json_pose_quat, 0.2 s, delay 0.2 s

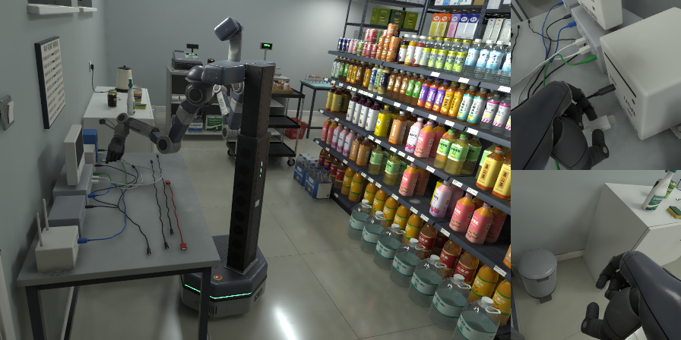R 439 -274 158, 0 34 -94, 100 -1 0, 12, tips 18 28 106, 18 66 108, 7 43 74, -10 40 66, -22 40 60. L 494 388 32, 25 26 -93, 69 -72 -1, 5, tips 18 -33 106, 19 -60 108, 6 -45 63, -10 -43 56, -22 -42 51. Base. Camera -890 1600 752, 39 -84 -37, -88 -46 10
{"right": {"position": [0.439, -0.274, 0.158], "rotation": [0.123, -0.700, -0.693, -0.123], "gripper": 0.012, "thumb": [0.018, 0.028, 0.106], "index": [0.018, 0.066, 0.108], "middle": [0.007, 0.043, 0.074], "ring": [-0.010, 0.040, 0.066], "little": [-0.022, 0.040, 0.060]}, "left": {"position": [0.494, 0.388, 0.032], "rotation": [0.075, -0.912, -0.367, -0.170], "gripper": 0.005, "thumb": [0.018, -0.033, 0.106], "index": [0.019, -0.060, 0.108], "middle": [0.006, -0.045, 0.063], "ring": [-0.010, -0.043, 0.056], "little": [-0.022, -0.042, 0.051]}, "base": [0.000, 0.000, 0.000]}

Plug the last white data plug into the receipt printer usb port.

{"right": {"thumb": [0.018, 0.029, 0.106], "ring": [-0.010, 0.040, 0.065]}, "left": {"position": [0.506, 0.402, 0.031], "rotation": [0.073, -0.913, -0.362, -0.170], "gripper": 0.000, "thumb": [0.018, -0.041, 0.102], "index": [0.020, -0.051, 0.103], "little": [-0.022, -0.041, 0.051]}}
